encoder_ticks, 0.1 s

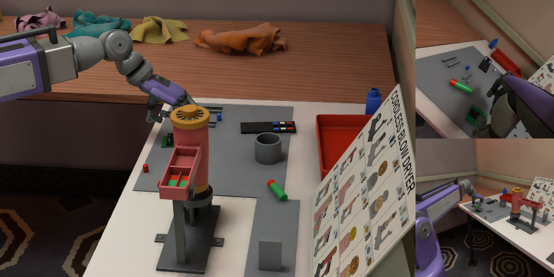R joints -48 91 42 -22 -60 37, 504 435 42, 0 0 -100, 96 28 0, 23, tips 16 19 106, 16 77 105, 6 36 87, -9 31 79, -18 32 71. Torso joints 498. Base. Camera 1076 -865 795, -31 82 -49, 94 33 -4
1503,3082,42,1802,1368,2474,23,16,19,106,16,77,105,6,36,87,-9,31,79,-18,32,71,498,0,0,2048

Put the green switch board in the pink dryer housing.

1502,3063,38,1801,1386,2475,23,16,19,106,16,77,105,6,36,87,-9,32,78,-18,32,71,498,0,0,2048
